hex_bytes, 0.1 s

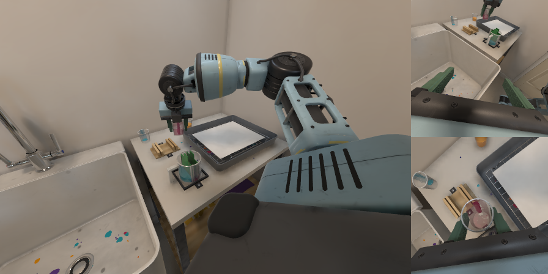R -112 265 501, -7 93 35, 98 1 18, 49. L -308 240 4, 34 50 80, 92 -1 -39, 110. Base. Head -58 32. Camera 405, 0 52 85, 100 0 0

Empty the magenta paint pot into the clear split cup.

91F7C48D680B8AD7E295A800800800800800800000800800800800800
